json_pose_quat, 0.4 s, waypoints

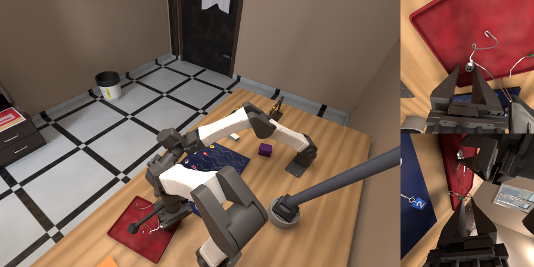R 356 276 59, -8 92 -39, -37 34 86, 17. L 272 324 16, -2 -2 -100, 97 -25 -1, 32. Camera -23 472 737, 50 -54 -68, -72 -69 2
{"right": {"position": [0.356, 0.276, 0.059], "rotation": [0.071, -0.182, 0.814, 0.547], "gripper": 0.017}, "left": {"position": [0.272, 0.324, 0.016], "rotation": [0.002, 0.790, 0.613, -0.011], "gripper": 0.032}}

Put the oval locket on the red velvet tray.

{"right": {"position": [0.355, 0.276, 0.059], "rotation": [0.072, -0.182, 0.814, 0.547]}, "left": {"position": [0.271, 0.324, 0.019], "rotation": [-0.001, 0.791, 0.611, -0.015]}}
